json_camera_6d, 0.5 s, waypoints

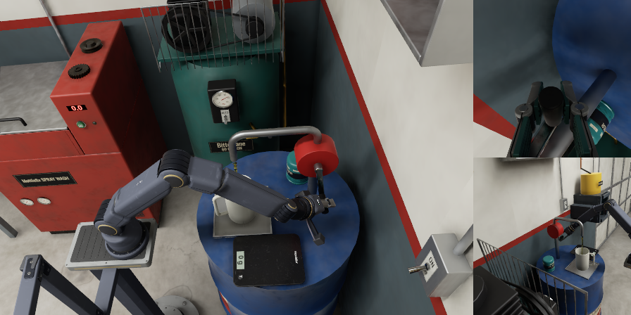R 273 146 1073, 66 5 75, -67 49 56, 20. Camera 1073, -9 -66 -75
{"arm": {"position": [0.273, 0.146, 1.073], "rotation": [0.338, 0.872, -0.355, -0.672, 0.487, 0.558], "gripper": 0.020}}

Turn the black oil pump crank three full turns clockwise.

{"arm": {"position": [0.127, 0.091, 1.010], "rotation": [0.375, 0.846, -0.378, -0.588, 0.533, 0.608], "gripper": 0.011}}
